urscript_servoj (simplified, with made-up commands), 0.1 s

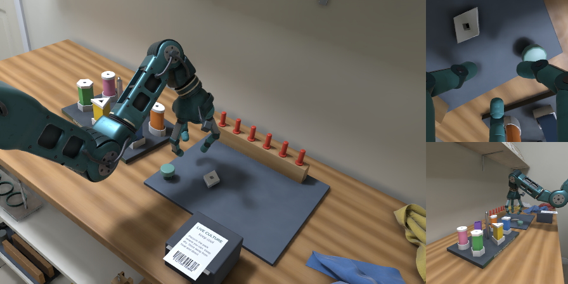R joints -4 33 94 -38 -105 -130, 555 -33 100, 0 0 -100, -45 89 0, 53, tips 0 -35 152, 30 18 153, -30 17 153. Torso joints 686. Base. Camera -79 -485 711, 68 41 -61, 58 -81 10
servoj([-0.0659, 0.5696, 1.6403, -0.6569, -1.8319, -2.2713])
rq_move(163)
set_thumb([0.000, -0.035, 0.152])
set_index([0.030, 0.018, 0.153])
set_middle([-0.030, 0.017, 0.153])
set_torso([0.686])
set_base([0.000, 0.000, 0.0000])

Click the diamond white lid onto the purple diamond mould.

servoj([0.0399, 0.5577, 1.5610, -0.6305, -1.7272, -2.2538])
set_index([0.031, 0.018, 0.153])
set_middle([-0.030, 0.018, 0.153])
set_base([0.000, 0.000, -0.0003])
